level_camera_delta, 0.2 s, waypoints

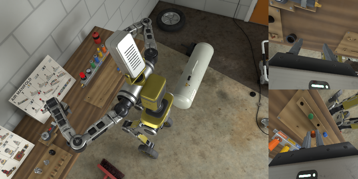R -285 1335 1062, 0 100 0, 60 0 -80, 16. L -606 1277 557, 0 100 0, 46 0 89, 70. Base. Camera 2234, -10 86 50, 99 12 0

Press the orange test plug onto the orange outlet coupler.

R469474532500490500484 B500500500
